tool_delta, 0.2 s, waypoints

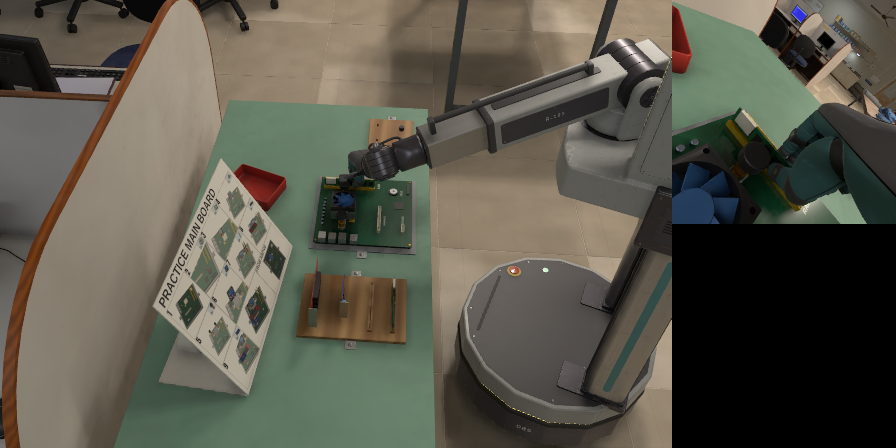R 49 1188 1340, -6 98 16, -25 -17 95, 0, tips 18 42 120, 21 57 121, 6 51 123, -8 29 64, -17 31 57. Base. Camera 1228, 0 71 71, 100 0 0

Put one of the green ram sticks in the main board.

R502501498501500500500t500499500i498502500m500502500r499500500l500500501 B500500500
